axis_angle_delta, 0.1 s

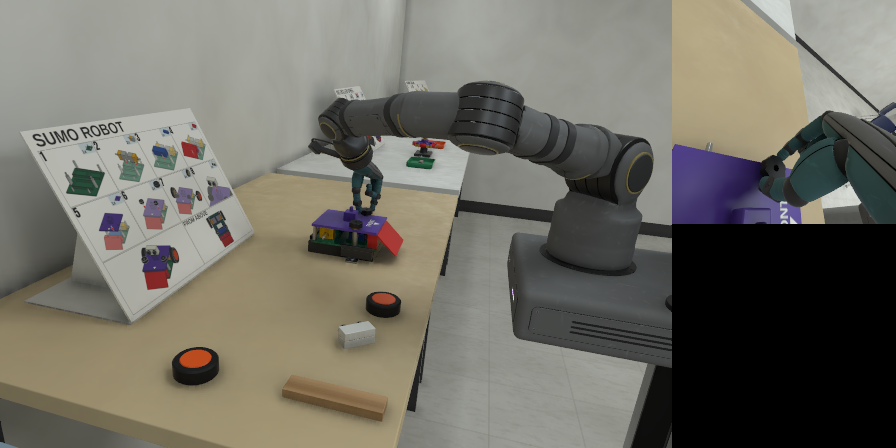R 475 -113 84, 1 1 -100, -51 -86 -2, 15, tips 14 21 104, 12 60 106, 6 38 53. Base. Camera 263 868 378, 26 -91 -32, -96 -29 5

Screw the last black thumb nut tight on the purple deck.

position: 0.0 0.2 0.6; rotation: -0.02 0.00 1.00 38.5; gripper: 2.0; thumb: 0.0 -0.6 0.0; index: 0.1 0.4 -0.1; middle: 0.0 0.0 0.2
base: 0.0 0.0 0.0
